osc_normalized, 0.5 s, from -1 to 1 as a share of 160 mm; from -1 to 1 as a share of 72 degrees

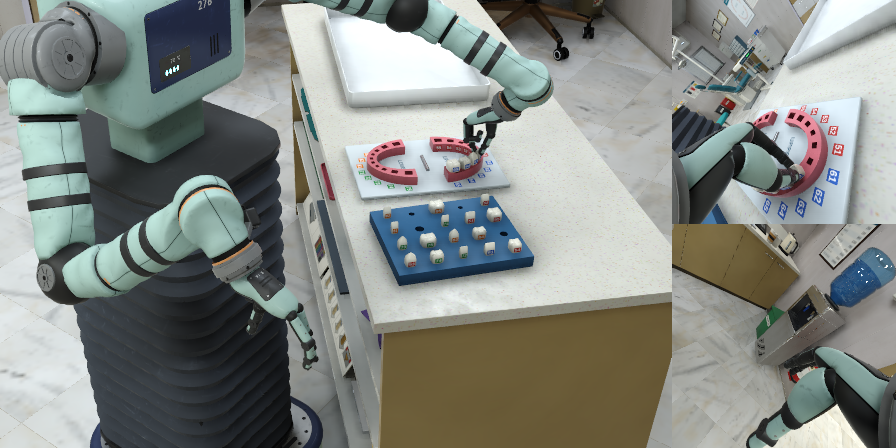R 474 -280 206, 0 0 -100, 100 0 0, 81, tips 13 -10 103, 18 89 104, 3 90 105. L 325 559 56, 0 0 -100, 98 21 0, 0, tips 12 -32 105, 14 -46 105, 6 -37 57. Base. Camera 1051 -946 999, -49 66 -57, 81 59 0

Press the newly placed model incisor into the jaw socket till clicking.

[0.006, 0.008, -0.002, 0.000, 0.000, 0.000, -1.00, 0.000, 0.000, 0.000, 0.000, 0.000, 0.000, 0.000, 0.000, 0.000, 0.009, 0.007, 0.147, 0.000, 0.000, 0.000, 1.00, -0.010, 0.053, 0.017, -0.009, -0.047, 0.018, 0.000, -0.007, 0.002, 0.000, 0.000, 0.000]
